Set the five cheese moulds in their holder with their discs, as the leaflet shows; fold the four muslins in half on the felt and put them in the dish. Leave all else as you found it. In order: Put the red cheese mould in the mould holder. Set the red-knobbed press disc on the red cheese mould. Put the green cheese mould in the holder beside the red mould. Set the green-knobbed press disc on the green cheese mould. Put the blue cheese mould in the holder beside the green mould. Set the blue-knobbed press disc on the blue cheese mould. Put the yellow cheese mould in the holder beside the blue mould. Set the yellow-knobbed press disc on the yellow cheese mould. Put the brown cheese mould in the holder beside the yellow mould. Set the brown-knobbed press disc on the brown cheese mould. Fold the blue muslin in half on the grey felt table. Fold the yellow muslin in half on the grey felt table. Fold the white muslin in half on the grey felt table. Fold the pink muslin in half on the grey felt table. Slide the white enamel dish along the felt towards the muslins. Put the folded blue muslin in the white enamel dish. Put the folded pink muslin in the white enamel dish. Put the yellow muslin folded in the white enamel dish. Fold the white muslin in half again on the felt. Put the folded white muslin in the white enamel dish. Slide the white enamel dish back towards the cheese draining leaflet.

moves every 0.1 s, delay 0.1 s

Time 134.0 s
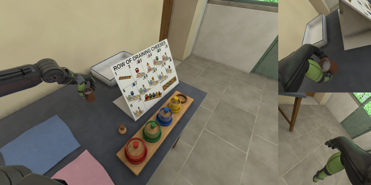C544 R646593219499600500531500595096t515488623i521606624m504606625r487607622l472604602e593592164 L436610363500600500468500405044t515485625i524426625m507426626r490459564l479460558e377550286 E518545

L512496480500483500500r500500501
L515496481499484500500
L517497482499484500500
L518497482499484500500
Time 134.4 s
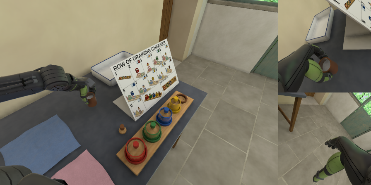C544 R646593219499600500531500595096t515488623i521606624m504606625r487607622l472604602e593592164 L441608354500600500492500400044t516485625i524426625m507426626r490459565l479460558e377550286 E518545

L521496482499485500500e514486524
L527496481500485500500e520483533
L533496480500486500500e528482540
L541497478499487500500e540481548
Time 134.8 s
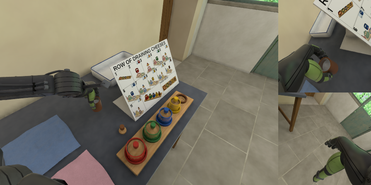C544 R646594219499600500531500595096t515488623i521606624m504606625r487607622l472604602e593592164 L451607346500600501515501401044t516485625i524426625m507426626r490459565l479460558e383545297 E518545

L545496477499486500500e554480552
L547495478499486500500e563482549
L547494481500488500500e566487542
L545492487e558491531
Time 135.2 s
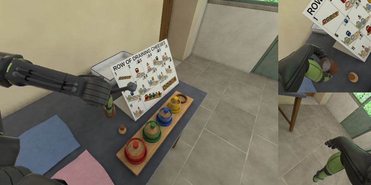C544 R645594219499600500531500595096t515488623i521606624m504606625r487607622l472604602e593592164 L469605336500600500535500406044t516485625i524426625m507426626r490459565l479460558e404537317 E518545

L543491493499501499500e549491519
L543489502499506499500e541490512
L545486509500509500500e537491509
L545486515500509500500e534492506
